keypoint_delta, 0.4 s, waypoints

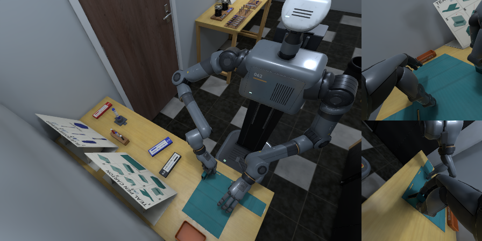R 46 969 355, -16 97 -21, 80 0 -60, 14, tips 17 33 122, 25 64 124, 6 64 123, -13 40 62. L 129 975 212, -40 90 -17, 54 38 75, 96, tips 21 9 122, 29 -106 123, 6 -107 125, -18 -107 121. Base. Camera 1021, -8 81 58, 99 10 0

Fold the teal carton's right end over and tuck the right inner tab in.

R504499524510501491488501508t502516495i499491497m500491497r500500496 L527479501530501505489513537t496504500i500500500m500500500
